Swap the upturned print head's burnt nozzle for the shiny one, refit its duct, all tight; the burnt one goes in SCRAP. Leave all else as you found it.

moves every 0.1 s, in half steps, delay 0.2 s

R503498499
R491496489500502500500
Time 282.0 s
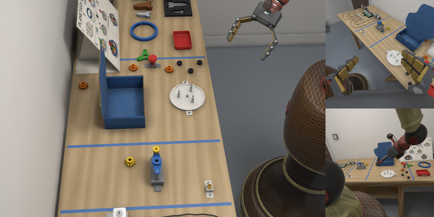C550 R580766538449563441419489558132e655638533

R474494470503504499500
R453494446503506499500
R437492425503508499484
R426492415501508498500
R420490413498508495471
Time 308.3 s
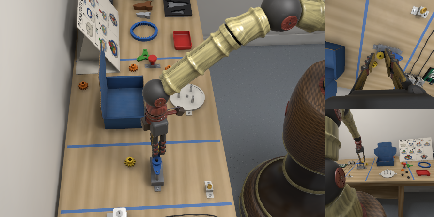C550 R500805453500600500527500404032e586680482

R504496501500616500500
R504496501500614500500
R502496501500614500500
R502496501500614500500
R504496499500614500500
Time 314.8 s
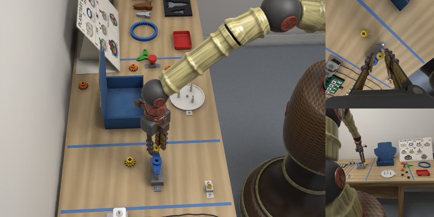C550 R500804453500600500581500558032e586680482

R502496501502606501500
R502496501500606500500
R503496503500606500500
R503496503500608500500
R504496501500608500500
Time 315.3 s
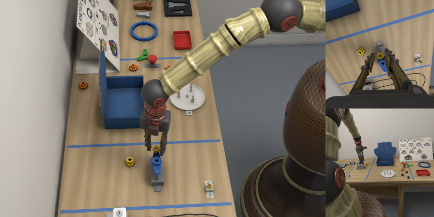C550 R500804453500600500597500476032e586680482

R504496501500602500481
R504496501502578501500
R504496501502548501500
R504496501500522500500
hold
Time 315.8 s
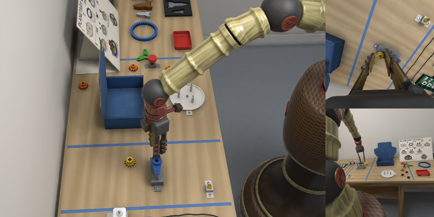C550 R500804453500600500549500413032e586680482

hold
R502496501
Re486502497
hold
hold
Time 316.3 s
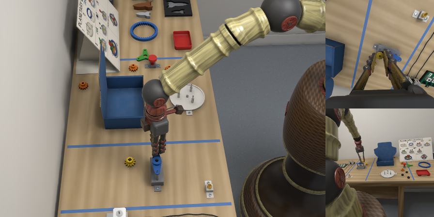C550 R500804453500600500543500410023e586680482

hold
R501494503499456502500
R501492503499412502500
R501490503500390500500
R501490503500388500500
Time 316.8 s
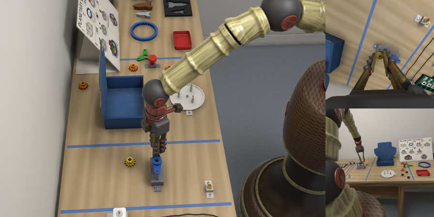C550 R500804453500600500560500420023e586680482

R501490503500386500500
R501490503498386499500
R501490503498386499500
R501490503500388500500
R501490503500388500500
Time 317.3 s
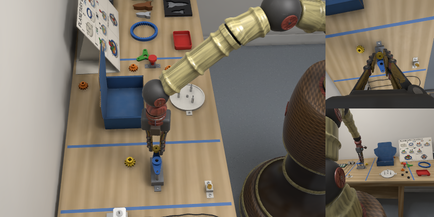C550 R500804453500600500599500516023e586679482

R501490503500386500500
R501490503500386500500
R501490503499386502500
R501496503499388502500
R501496503500396500500
